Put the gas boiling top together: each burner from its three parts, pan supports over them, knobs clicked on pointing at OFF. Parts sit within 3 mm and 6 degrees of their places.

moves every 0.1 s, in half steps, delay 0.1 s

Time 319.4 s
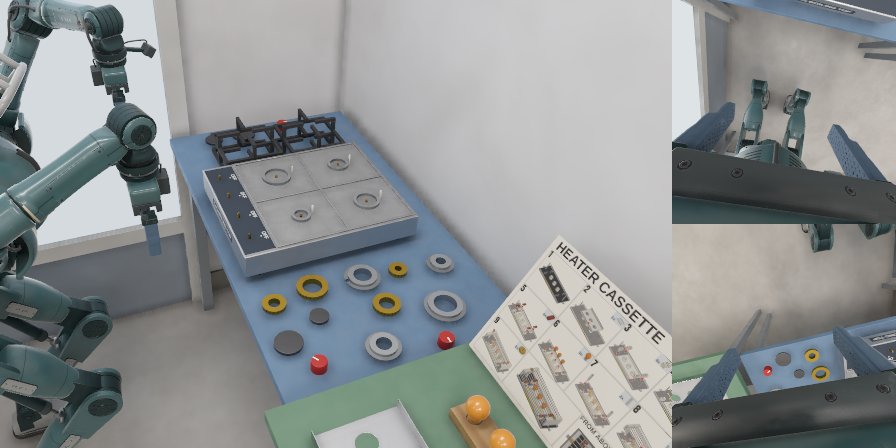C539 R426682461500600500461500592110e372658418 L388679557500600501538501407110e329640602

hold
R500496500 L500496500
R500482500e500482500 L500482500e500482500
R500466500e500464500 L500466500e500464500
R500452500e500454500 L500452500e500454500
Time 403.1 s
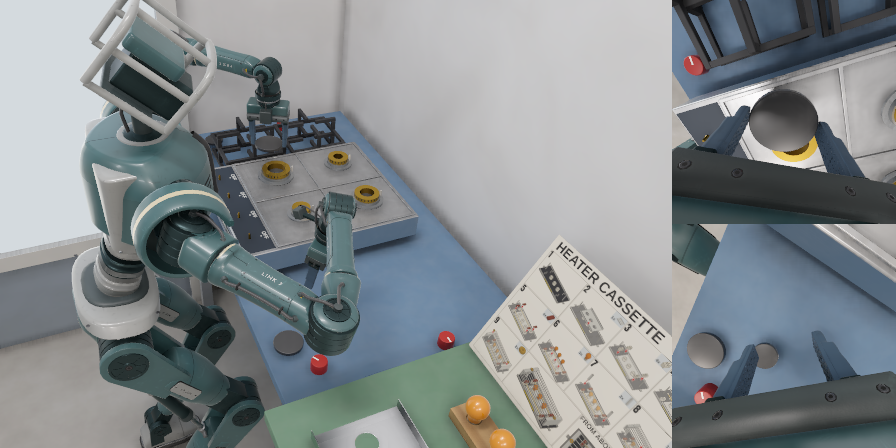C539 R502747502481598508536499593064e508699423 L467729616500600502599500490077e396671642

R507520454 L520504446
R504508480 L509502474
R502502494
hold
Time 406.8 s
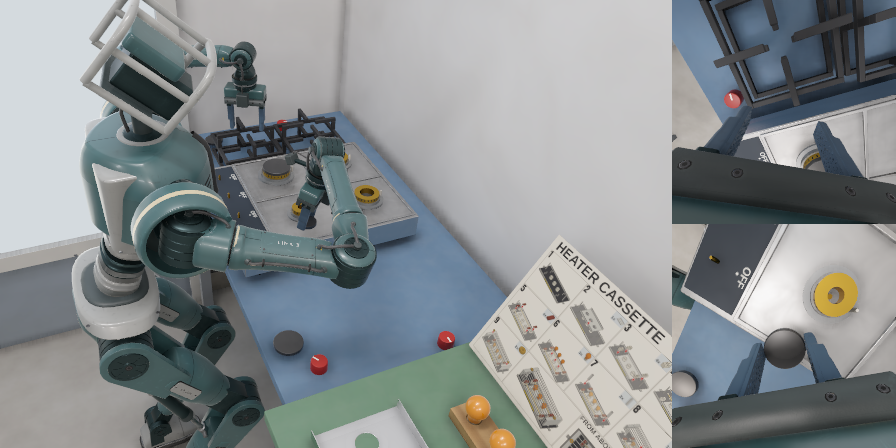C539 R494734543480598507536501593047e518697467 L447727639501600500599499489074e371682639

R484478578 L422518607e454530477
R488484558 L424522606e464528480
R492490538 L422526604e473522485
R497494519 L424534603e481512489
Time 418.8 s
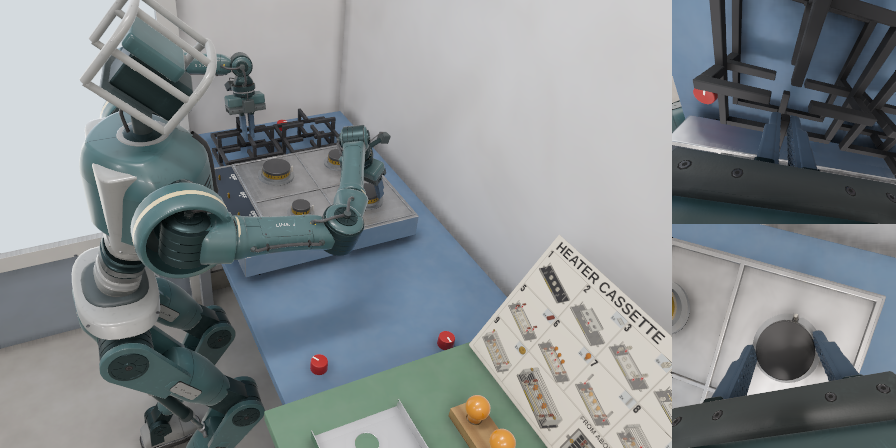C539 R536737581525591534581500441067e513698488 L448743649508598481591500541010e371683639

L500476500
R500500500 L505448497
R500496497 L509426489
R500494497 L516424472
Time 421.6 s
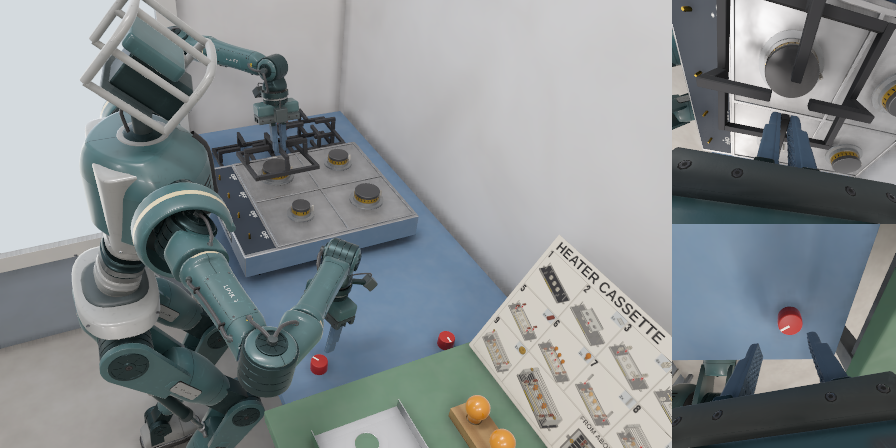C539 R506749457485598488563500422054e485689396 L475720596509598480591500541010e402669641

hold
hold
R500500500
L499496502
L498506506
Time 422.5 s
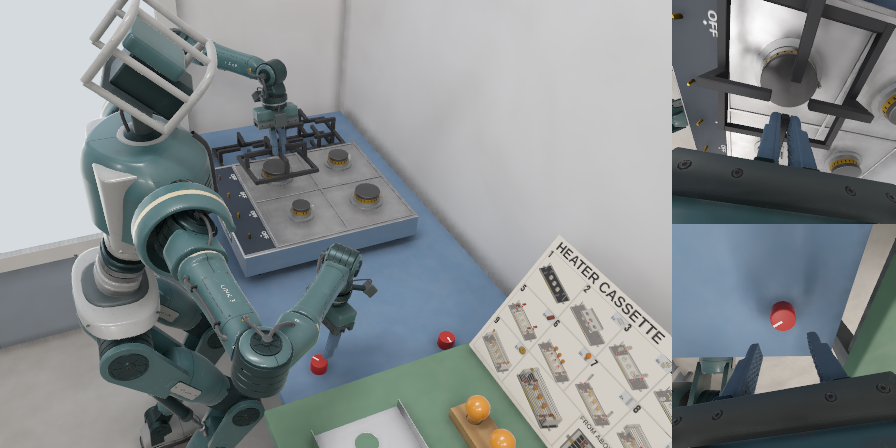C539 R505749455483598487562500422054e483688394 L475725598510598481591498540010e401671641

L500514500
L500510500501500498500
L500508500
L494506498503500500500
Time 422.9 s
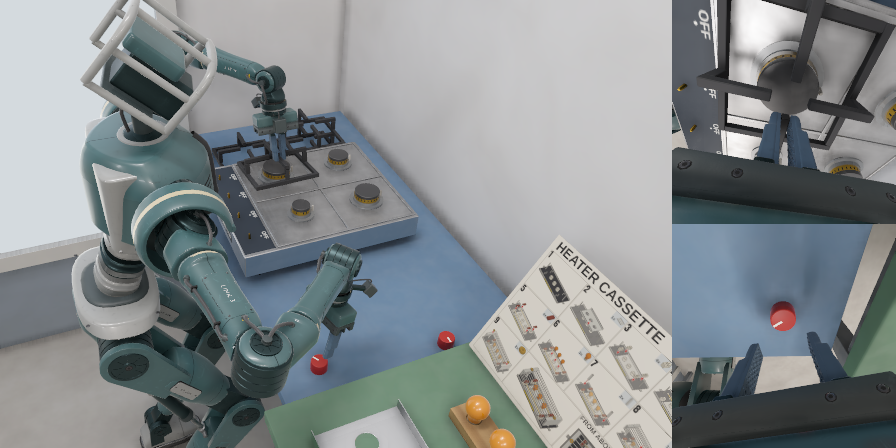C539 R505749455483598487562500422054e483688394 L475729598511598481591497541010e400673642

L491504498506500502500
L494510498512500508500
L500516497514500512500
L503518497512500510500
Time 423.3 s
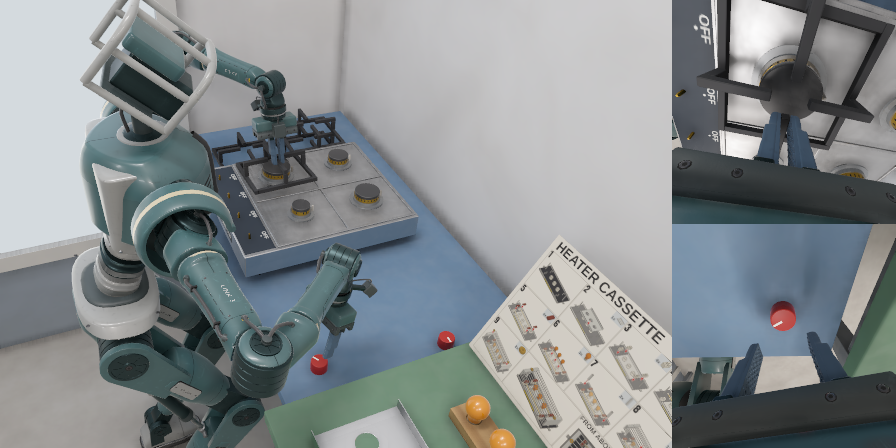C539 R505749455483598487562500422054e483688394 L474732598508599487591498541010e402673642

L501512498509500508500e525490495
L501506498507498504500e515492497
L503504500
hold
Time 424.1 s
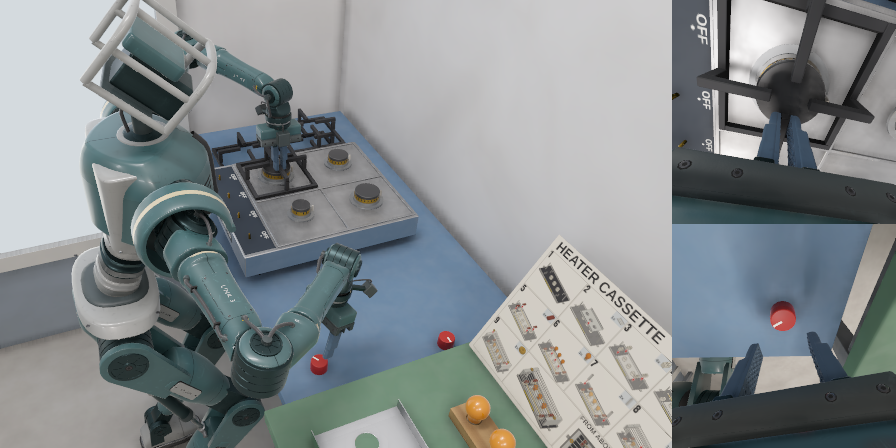C539 R505750455483598487562500422054e483688394 L475735597503600493591500541010e409671640

L499500502
hold
L500498500
L500496500
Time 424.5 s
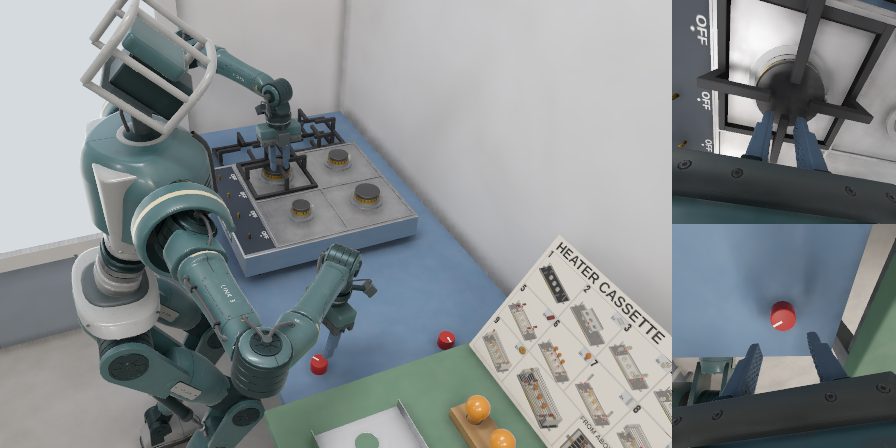C539 R505750455483598487562500422054e483688394 L475735597503600493591500541025e409671640

L500492500
L500480500
L496468505498500499505
L483456530497500497500
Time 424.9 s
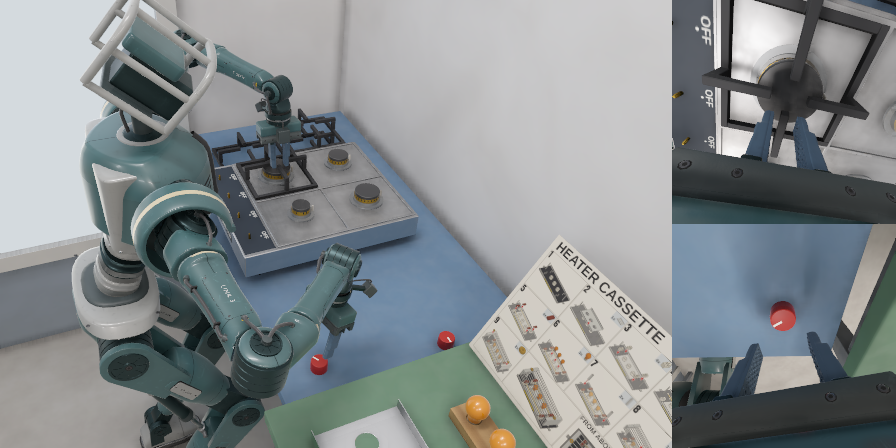C539 R505750455483598487562500422054e483688394 L475732597503600493591500541025e409671640

L467452561494500498500e428500507
L453474586494500498500e410514508
L449500598494500498500
L445520603494500498500
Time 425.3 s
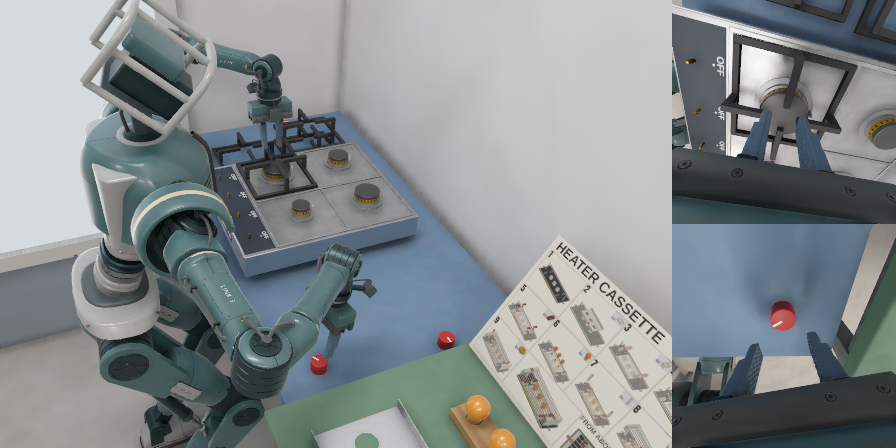C539 R505749455483598487562501422054e483688394 L468725611505599490591500541030e396671642

L445528603494500498500
L446536601494500498500
L449544598494500498500
L452550591494500498500
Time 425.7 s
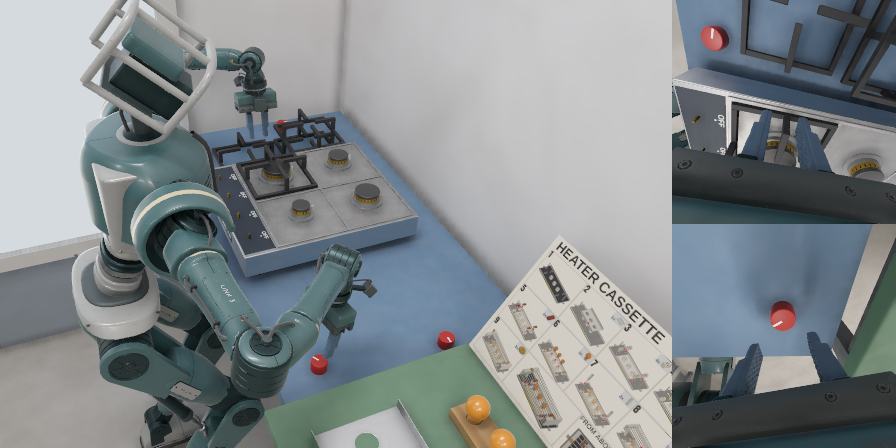C539 R505750455483598487562501422054e483687394 L456731633507599484591500541030e378679641

L457554582497500497500
L469548558498500499500
L484536531498500499500
L495518512
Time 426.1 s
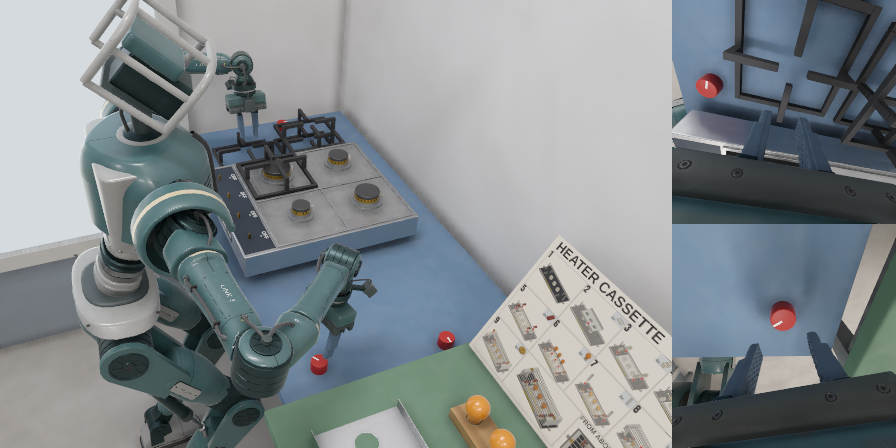C539 R505749455483598487562500422054e483687394 L449742648508598481591500541030e371683639

hold
L500500500
hold
L500504500
L500524503
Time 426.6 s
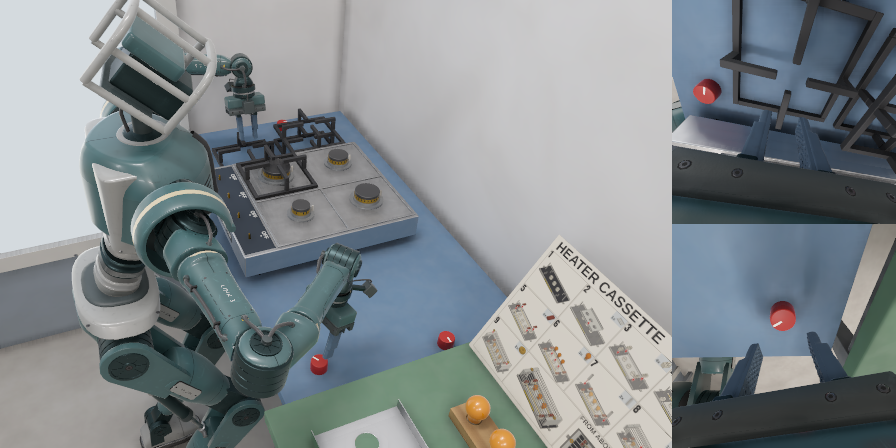C539 R505749455483598487562500422054e483687394 L448743648508598481591500540030e370683638

L500548503
L500556503
L499550502
L500534500
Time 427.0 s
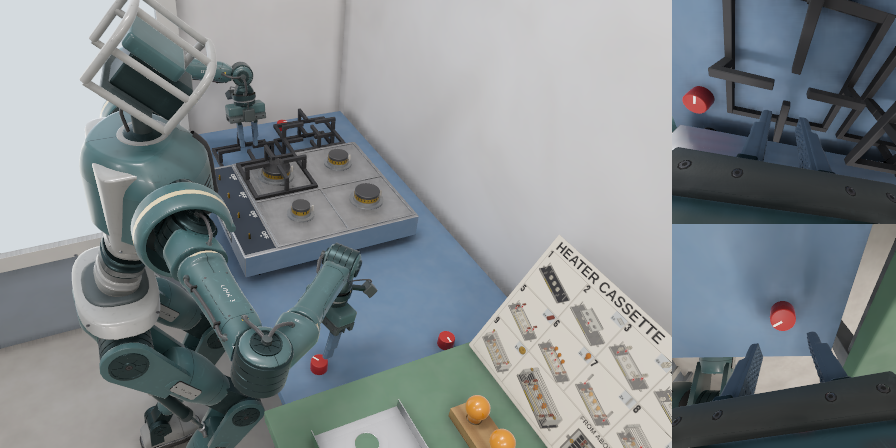C539 R505749455483598487562500422054e483688394 L448751649508598481591500540030e372684639

L500518500500500500470
L500508500
hold
L500502500
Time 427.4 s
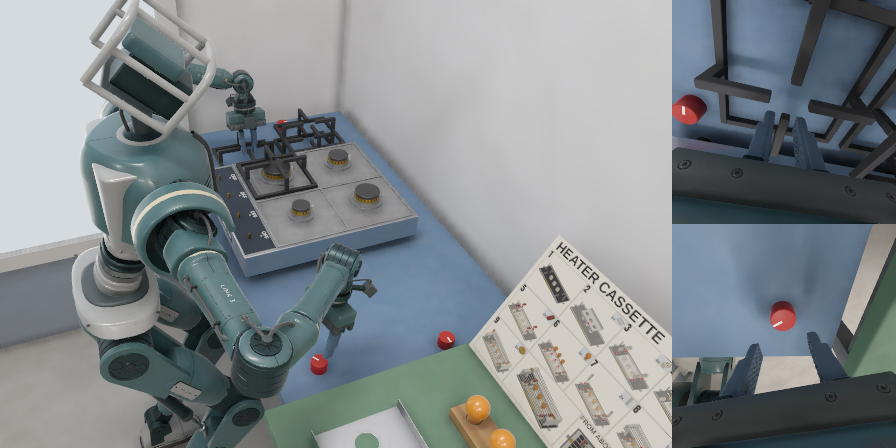C539 R505749455483598487562500422054e483688394 L448756649508598481591500540018e373684639

hold
hold
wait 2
L500486500
L500468500
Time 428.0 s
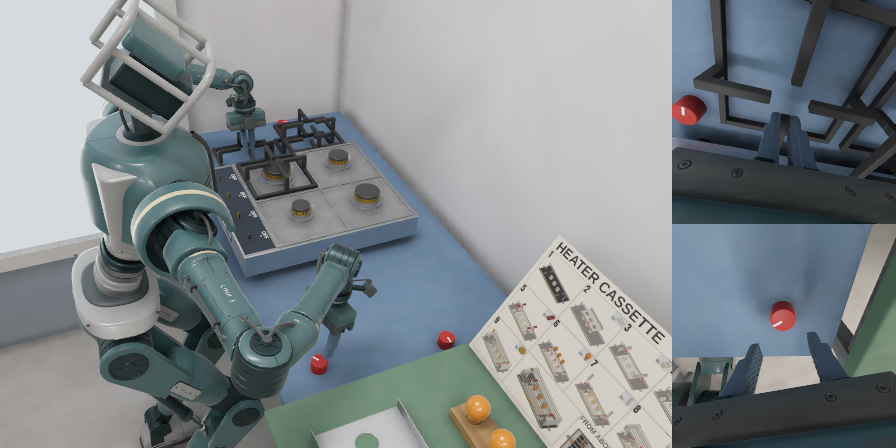C539 R505750455483598487562500422054e483688394 L448756649508598481592500540010e373684639

L503432500
L503404500
L502384501
L501382498
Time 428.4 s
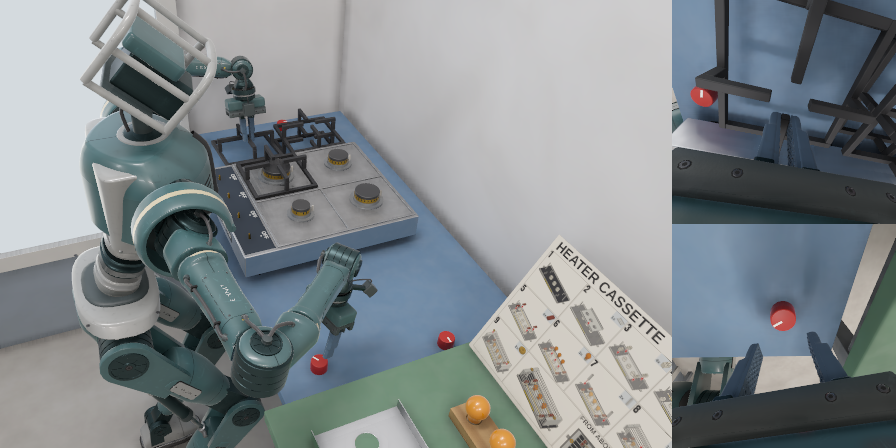C539 R505749455483598487562500422054e483688394 L448743649508598480591501541010e371684639

L509388484
L518398466501502498500
L529414444
L536428426e532474506
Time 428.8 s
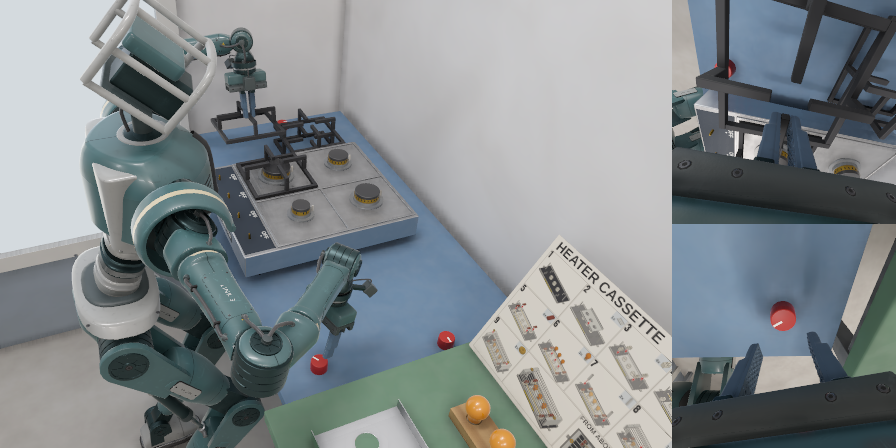C539 R505749455483598487562500422054e483688394 L450721644508598480591500540010e372682639

L540442416e535468506
L542450413
L545458410
L546462408
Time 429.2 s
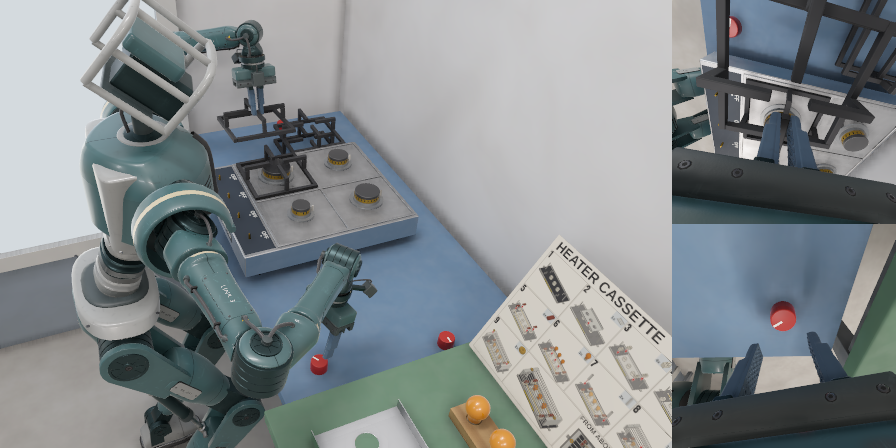C539 R505749455483598487562500422054e483688394 L459710626509598481591500541010e379676640

L546468405
L546472405
L546476405e570458494
L547478404500500500500e574456489
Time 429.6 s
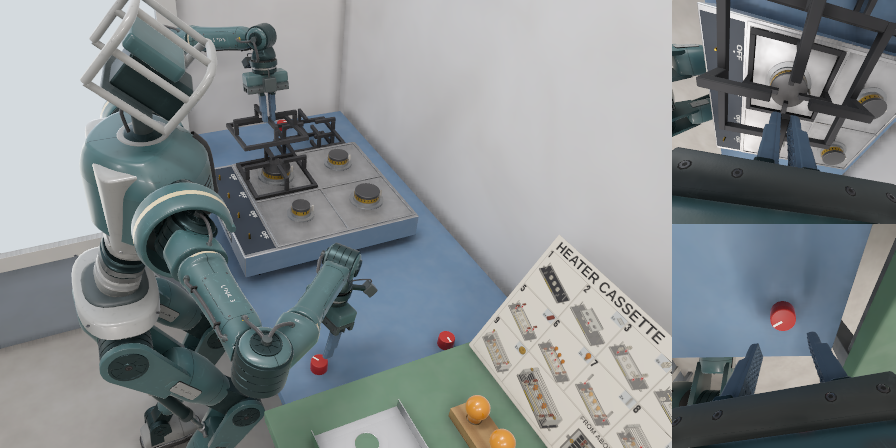C539 R505749455483598487562500422054e483688394 L469705606509598481591500540010e392669641

L547482404e578460485
L547486404e582460477
L547490404e584462472
L549492405e587464466
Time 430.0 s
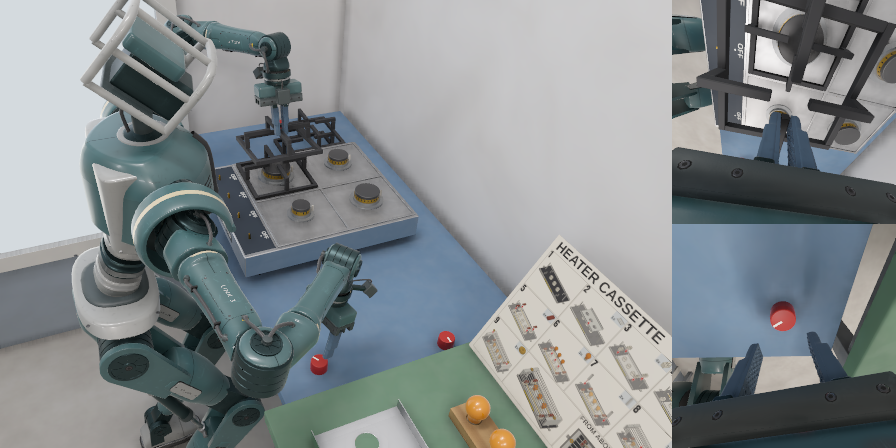C539 R505750455483598487562500422054e483688394 L478703586508598480591500540010e408661638

L549496405e586468460
L549504405e586474454
L547514407e584482450
L545528412e579490449
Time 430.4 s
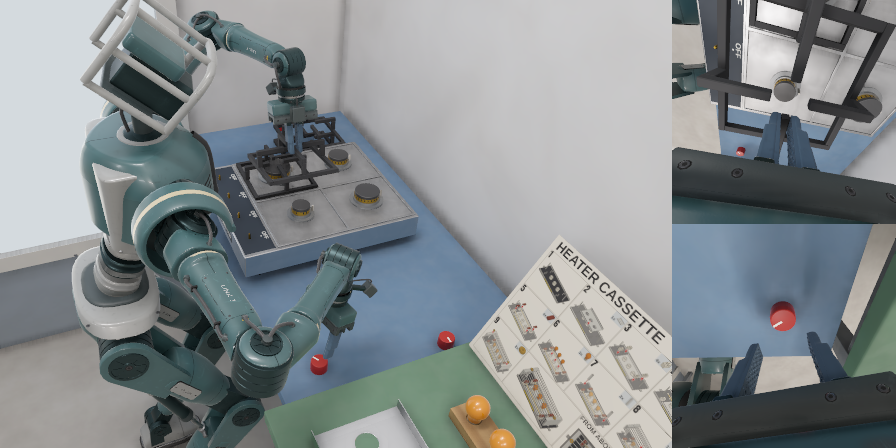C539 R505750455483598487562500422054e483688394 L488704565508598480592500540010e426654630

L536550436e562504461
L522566461e543516476
L510560485
L503540497
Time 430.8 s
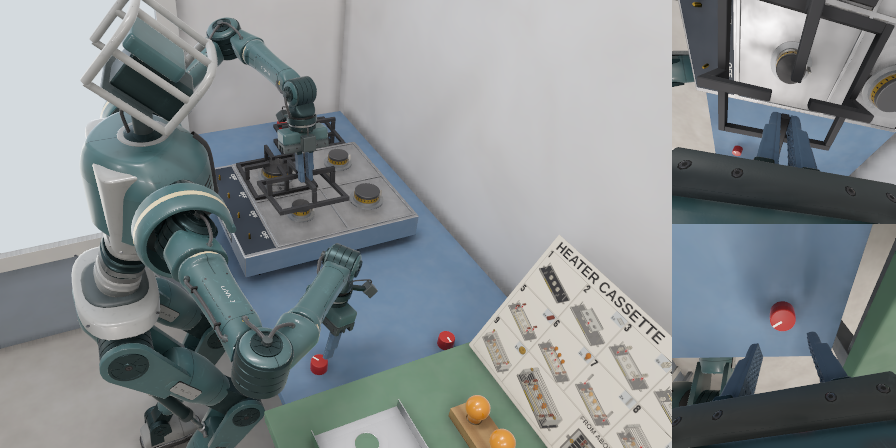C539 R505750455483598487562500422054e483688394 L494716553509598480592500540010e439655622

L502516501
hold
hold
L499494502
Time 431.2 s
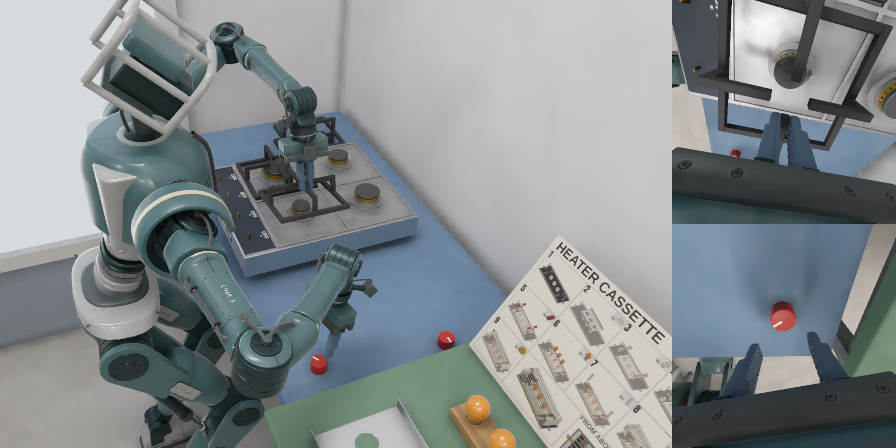C539 R505750455483598487562500422054e483688394 L494720553509598480592500540010e441657622

L499498502
L496514507503500500500
L495530512504500498500
L497530510503500497500
L498520506
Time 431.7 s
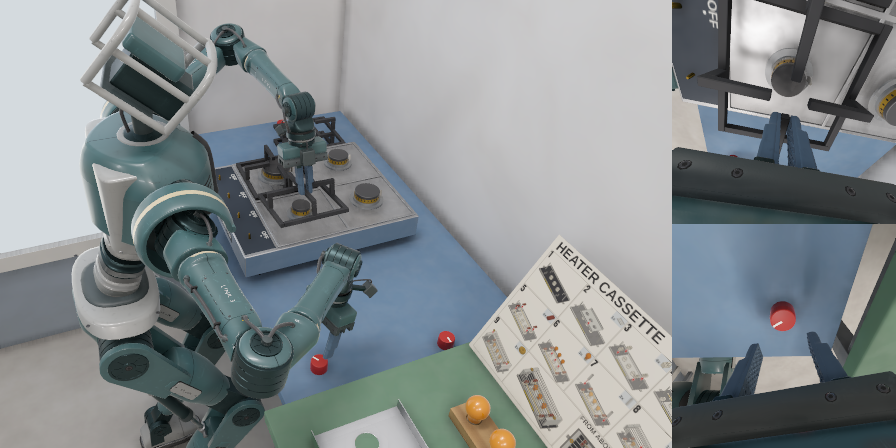C539 R505750455483598487562500422054e483688394 L494725554510598481592498540010e441659623

L499512502
L497508500
L494506498504500501500
L493506496509498502500
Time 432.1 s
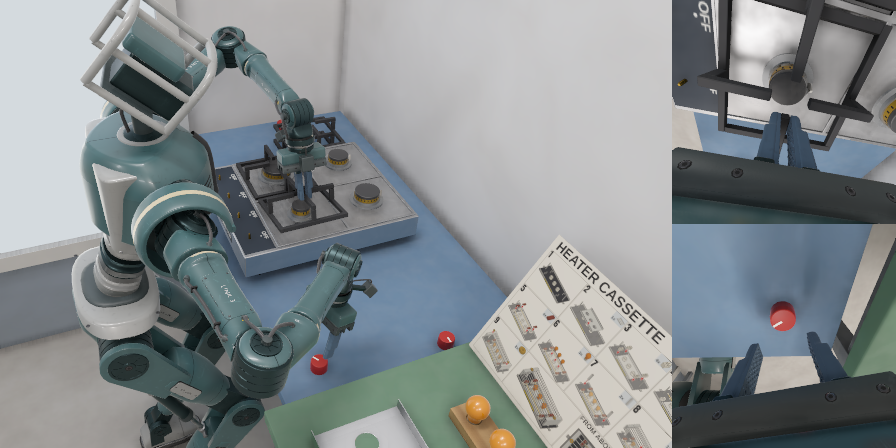C539 R505750455483598487562500422054e483688394 L494729554511598481592498540010e441661623

L495512496515500507500
L500520497518500513500
L503520497518500513500
L503514497514500509500
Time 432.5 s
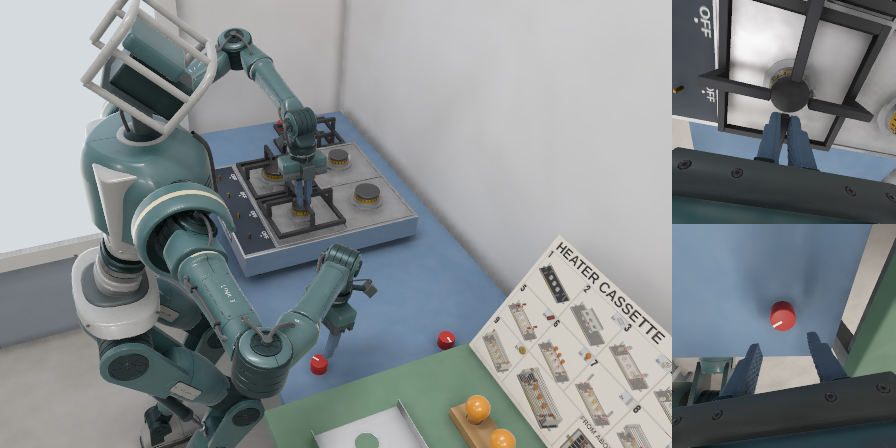C539 R505750455483598487562500422054e483688394 L493733554505600491592499540010e446660619

L503506497509500505500
L504502498
L503500500502500501500
hold
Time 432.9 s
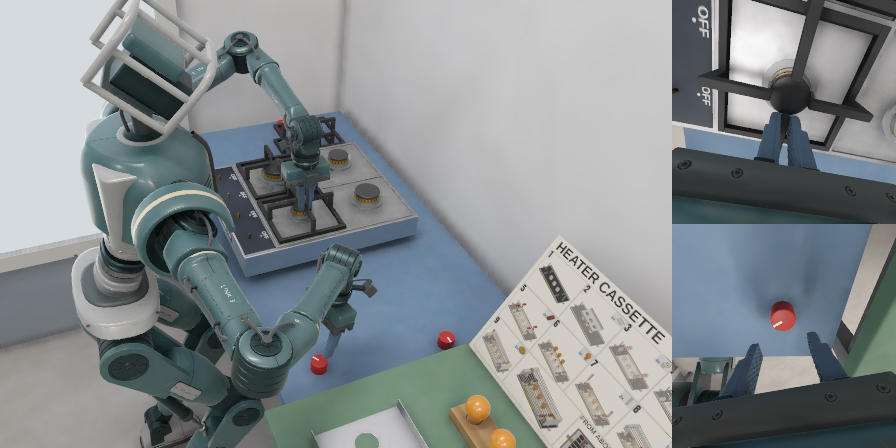C539 R505750455483598487562500422054e483688394 L494735553501600497591500540010e450660614

hold
L500502500498500499515
L500500500
hold
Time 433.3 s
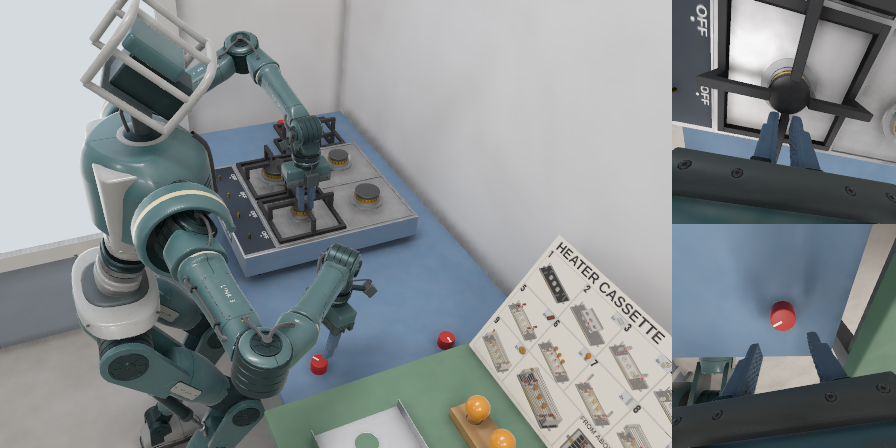C539 R505749455483598487562500422054e483688394 L494735553502600497591500540018e450660614

L500498500
L500496500
L500492500e498490496
L499480502
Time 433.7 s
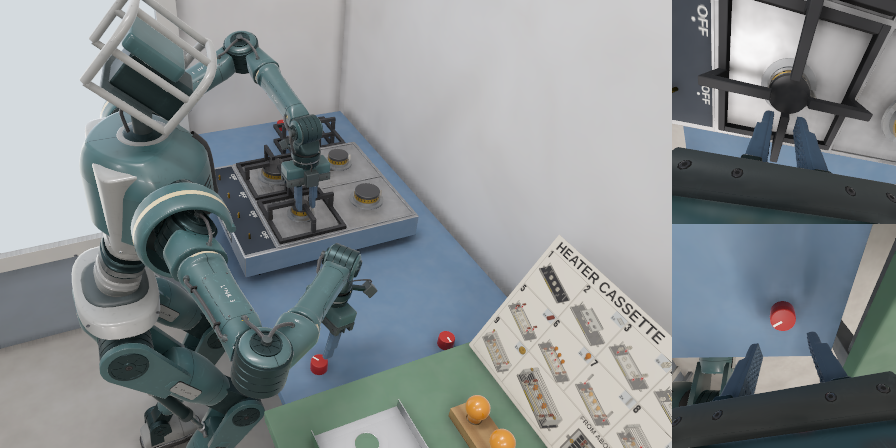C539 R505750455483598487562500422054e483688394 L494735553502600496591500540025e450660615

L499466507500500500505
L500456537
L501454574502500501500
L501464601
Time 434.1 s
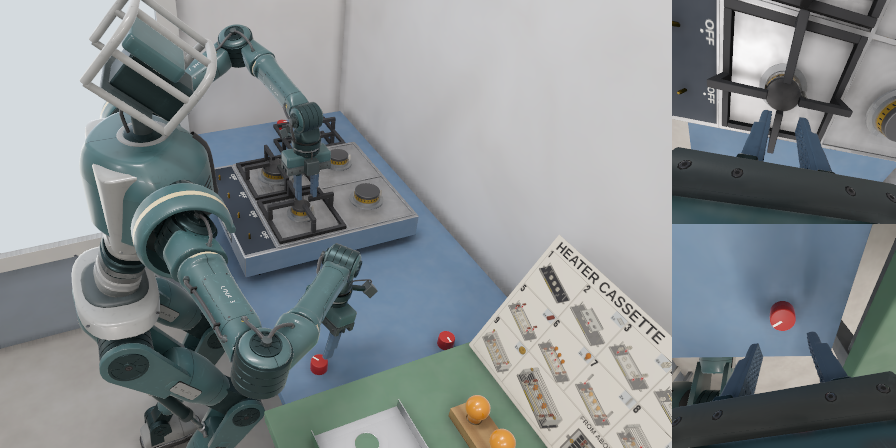C539 R505750455483598487562501422054e483688394 L494727558502600497591500540030e447657616

L501478613
L500492618e439510548
L500498621502500501500e442510540
L502500619
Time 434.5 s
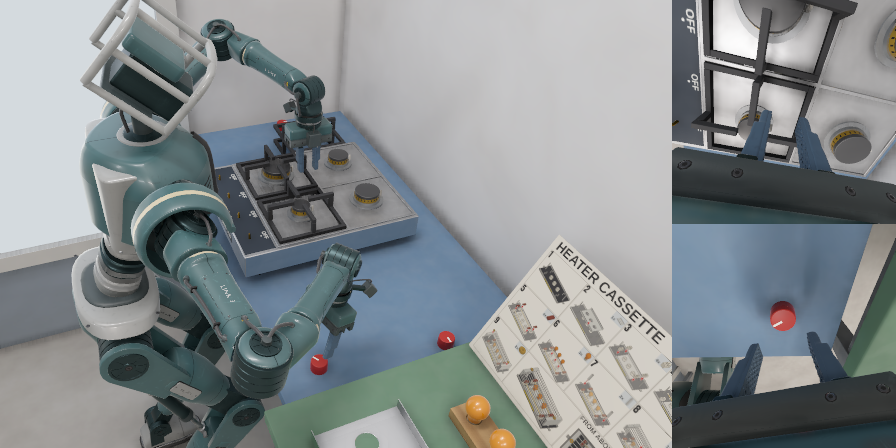C539 R505749455483598487562500422054e483688394 L495723582501600497592500540030e434658627

L502502619
L502506619
L502508619503500500500
L500508621
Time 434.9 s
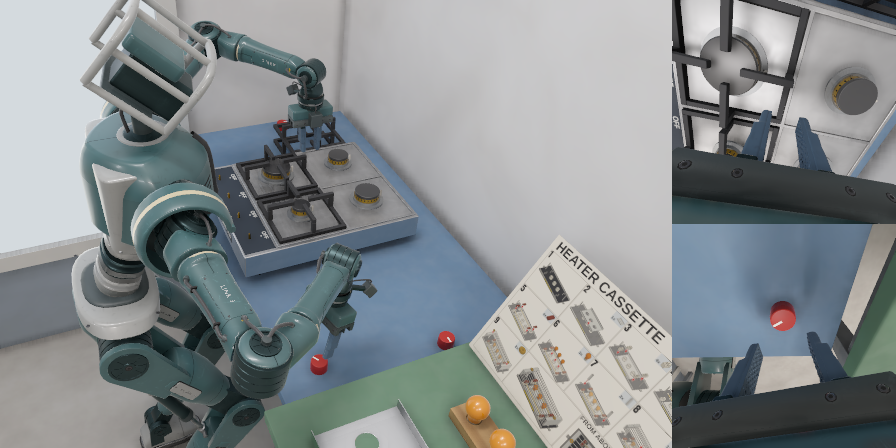C539 R505749455483598487562500422054e483688394 L495724607501600497592501540030e424662634

L502508619e478508510
L502510619502500501500
L502512619
L502514619503500500500
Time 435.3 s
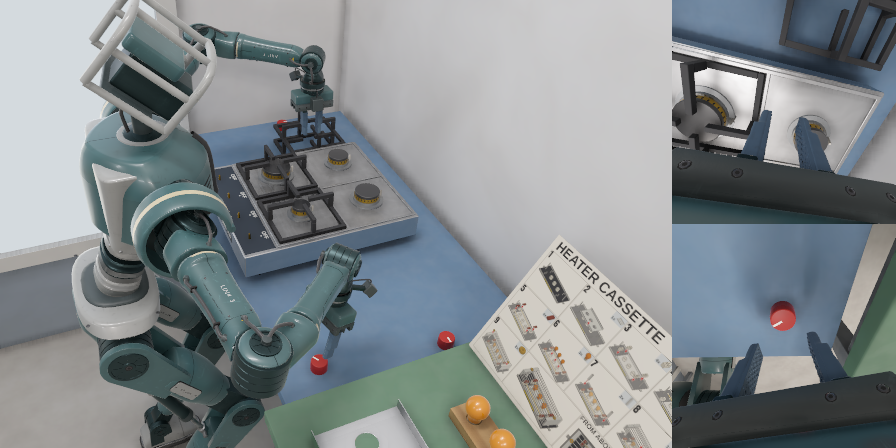C539 R505749455483598487562500422054e483688394 L496726633500600498592501540030e420665636

L502512619
L503512615503500500500
L502512606504502501500
L503510581
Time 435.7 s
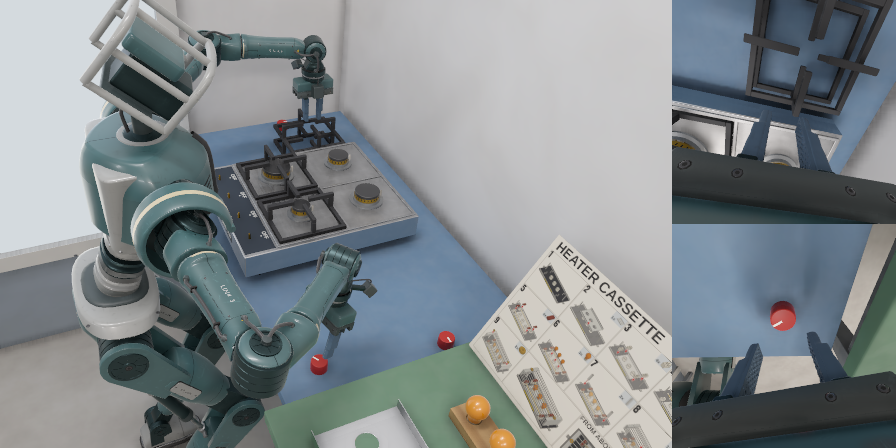C539 R505749455483598487562500422054e483688394 L496728658500600499592501540030e422669636

L501506551
L503502524
hold
hold
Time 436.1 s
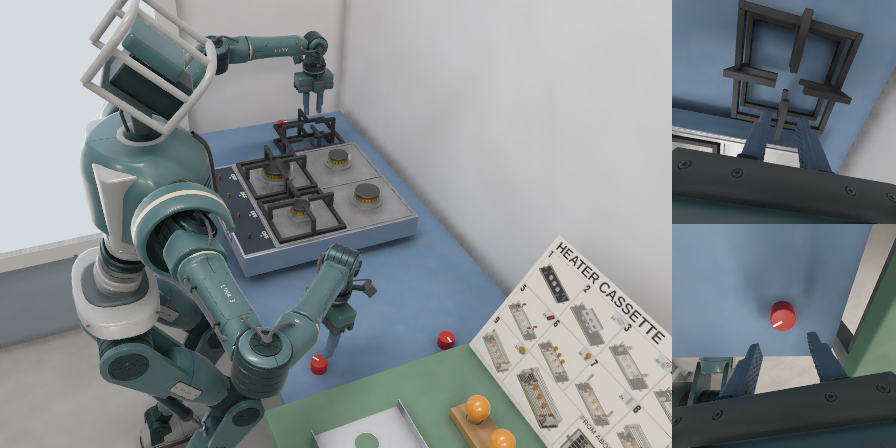C539 R505749455483598487562500422054e483688394 L496730667500600500592500539030e427672635

hold
L501526498
L501552498
L500562500500498500500
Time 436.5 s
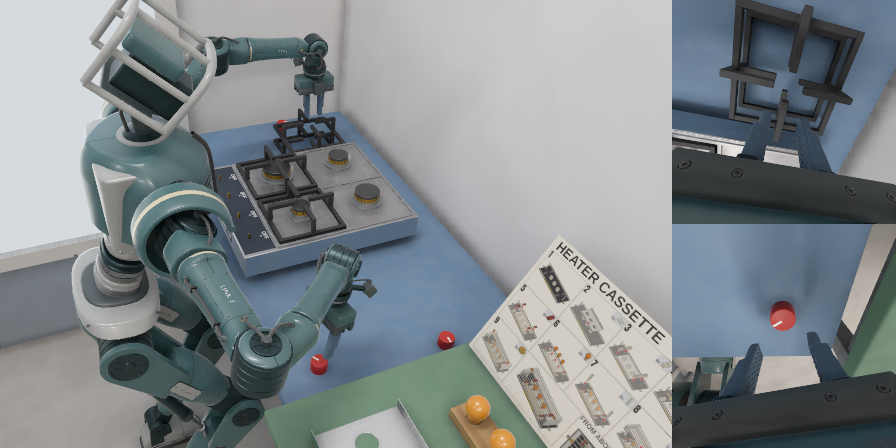C539 R505749455483598487562500422054e483688394 L496733667500600500592500539030e428673635

L502552501
L501534498
L501520498500500500470
L500510500
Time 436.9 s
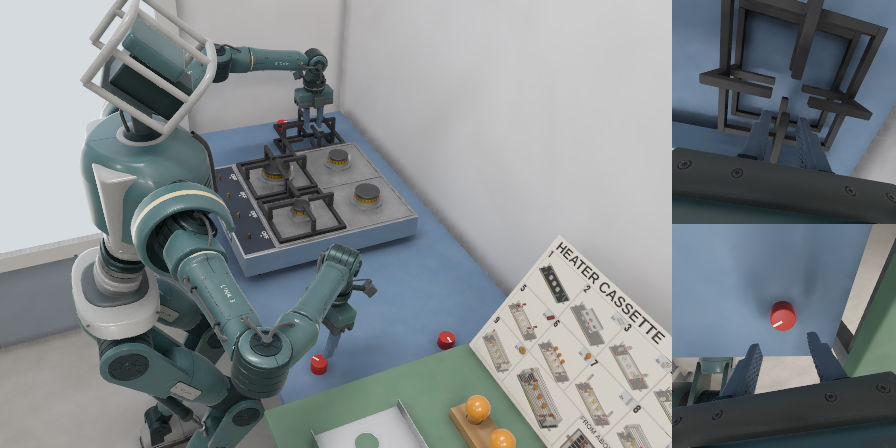C539 R505749455483598487562500422054e483688394 L496743667500600500592500540029e428678635

hold
hold
hold
L500484500
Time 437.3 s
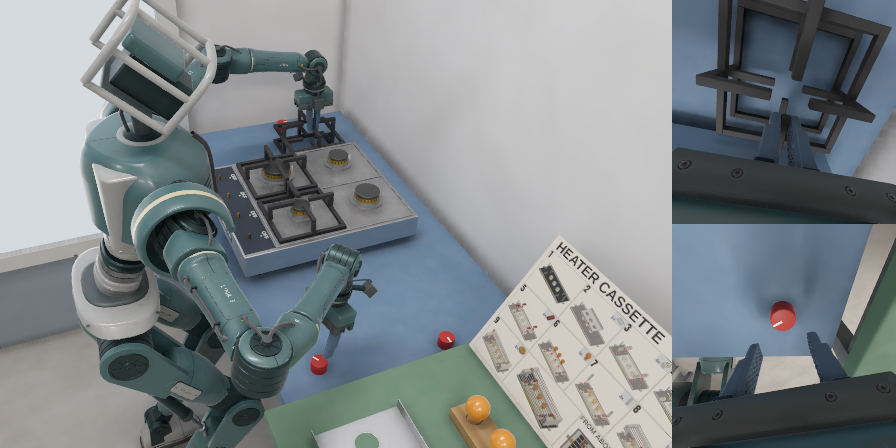C539 R505749455483598487562500422054e483688394 L496744667500600500592500540010e428678635

L500466500
L504432493
L507406482e497450495
L519396461
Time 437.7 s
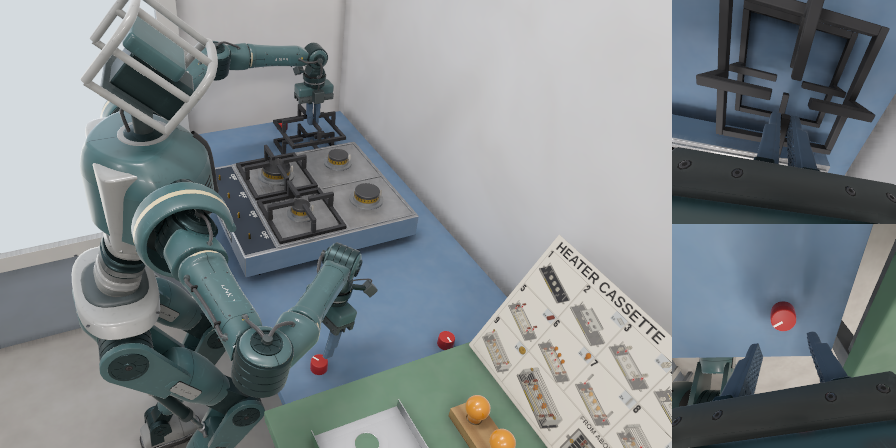C539 R505749455483598487562500422054e483688394 L497736666500600499591500540010e428676635

L529408438
L537430419
L539448410
L540462406
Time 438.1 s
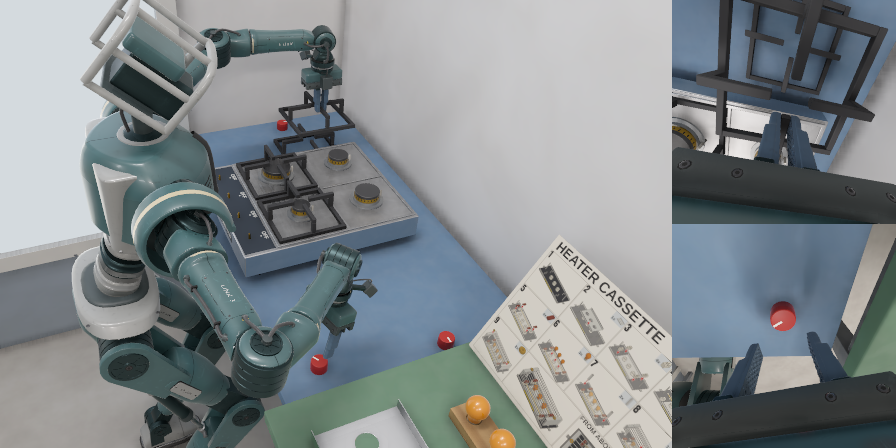C539 R505749455483598487562500422054e483688394 L503720652500600500591500541010e429666633

L543472403500500500500
L544482401
L544490401
L542502404
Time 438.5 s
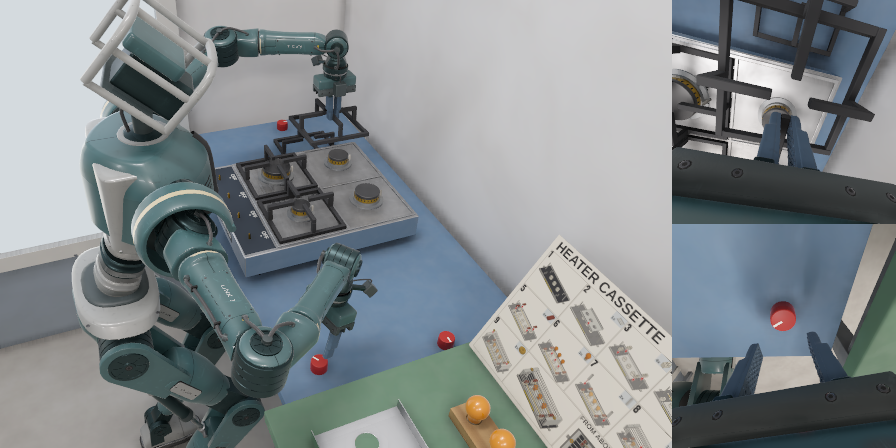C539 R505749455483598487562500422054e483688394 L512716632500600499591500541010e435663629

L538512414e536494470
L526518441
L514518468
L502510488
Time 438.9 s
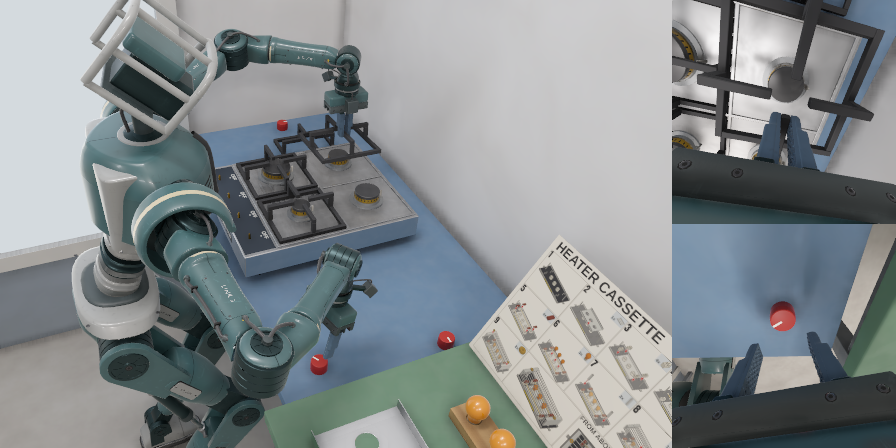C539 R505750455483598487562500422054e483688394 L519719616500600499591500541010e442663623

L500500497
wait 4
L498492499
hold
L498492499503500500500
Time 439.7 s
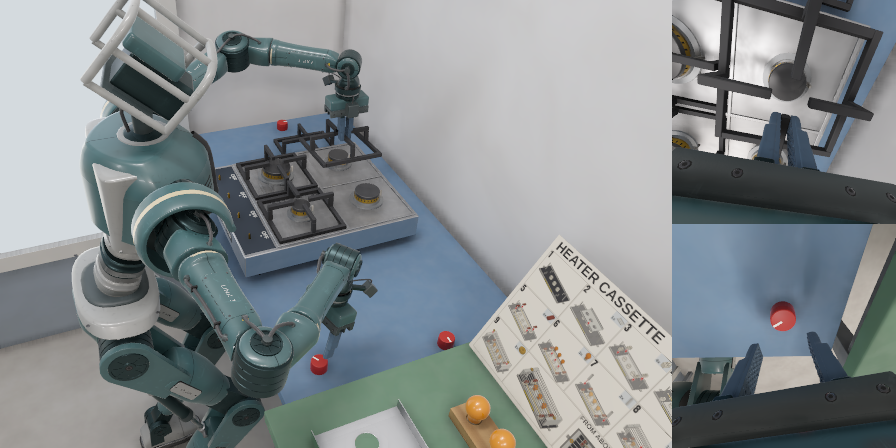C539 R505749455483598487562500422054e483688394 L519721615500600499591500540010e443663623

hold
hold
L499506502504500501500
L497520503
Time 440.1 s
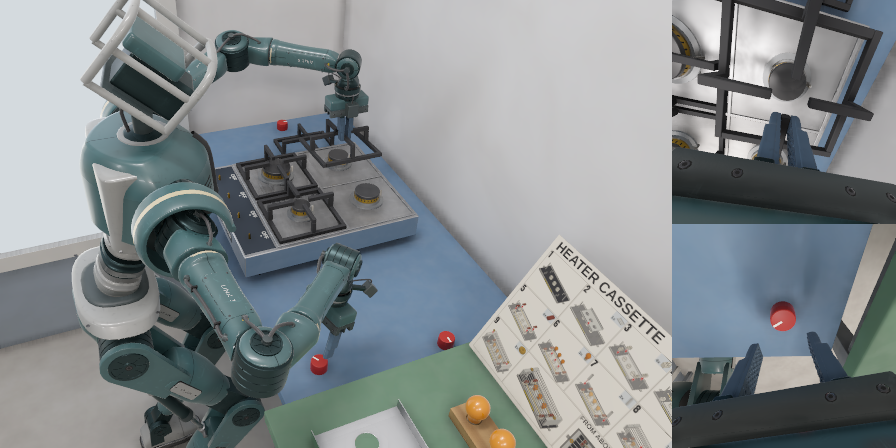C539 R505749455483598487562500422054e483688394 L519721615501600500591500541010e443663623

L499530502504500498500
L500530500
L498524499500500497500
L498518499
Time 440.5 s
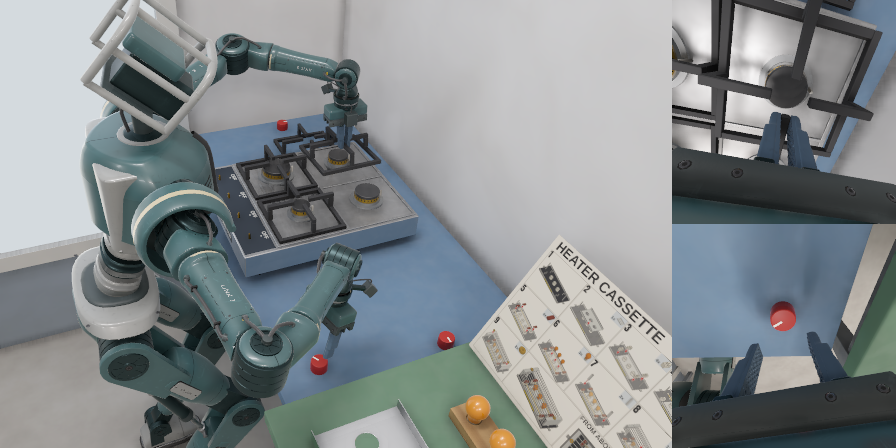C539 R505749455483598487562500422054e483688394 L519728616502600501591498541010e443666624

L500510500501500498500
L500506500
L493504502504500501500
L487502502506500502500
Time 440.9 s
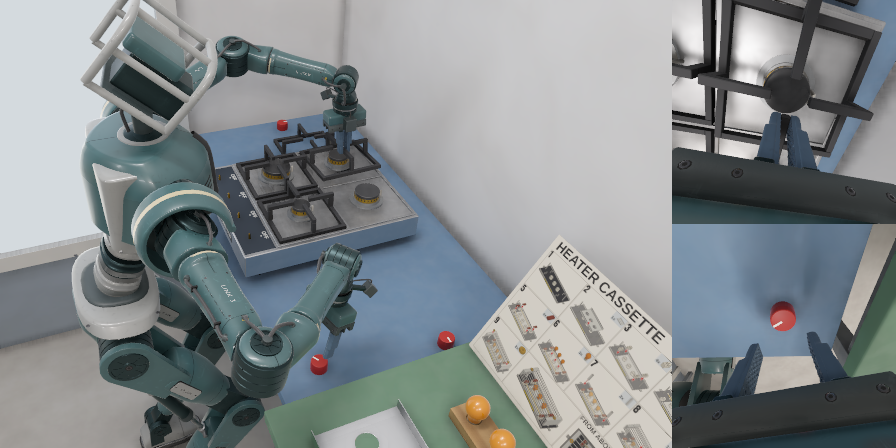C539 R505750455483598487562500422054e483688394 L519732616503600501591497540010e442668625

L493504499508500506500
L500508497509500508500
L503510497509500508500
L503506497508500506500
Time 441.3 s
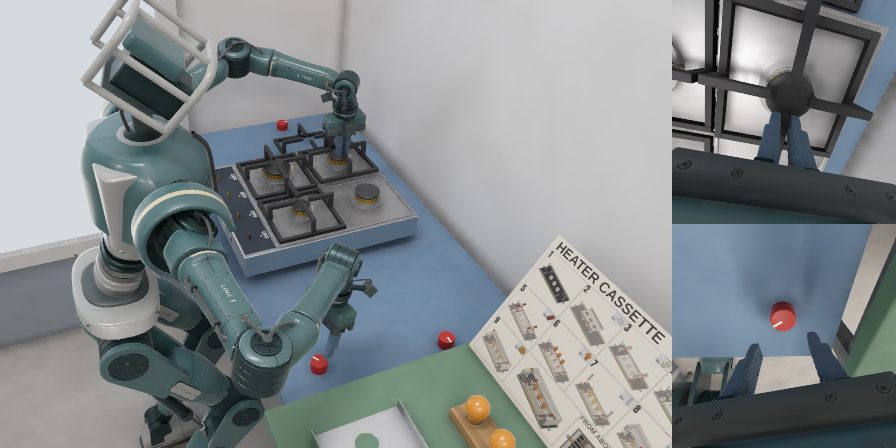C539 R505750455483598487562500422054e483688394 L518734616499600506592499540010e443668624

L503502497
L503500497503500503500
hold
hold
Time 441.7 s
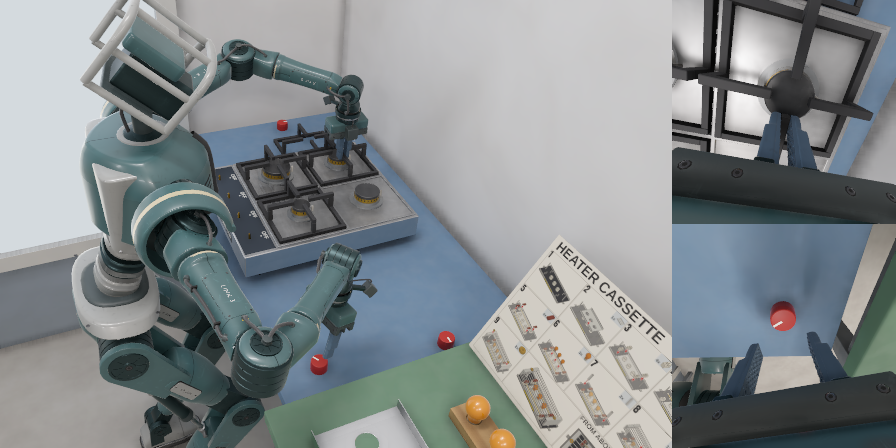C539 R505749455483598487562500422054e483688394 L519736615496600509591500541010e446669622

hold
L500500500498500499515
L500498500
hold
L500500500
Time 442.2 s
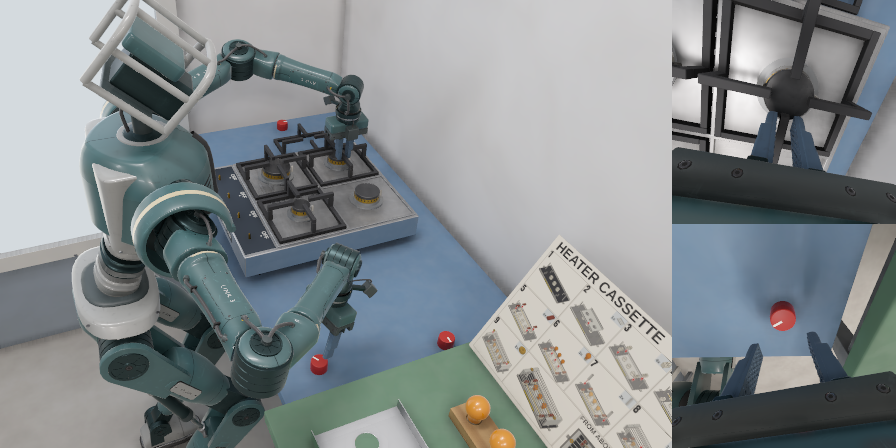C539 R505749455483598487562500422054e483688394 L519736615497600509591499541022e446669622

L500498500
L498494499
L498480499
L498466506498500499505
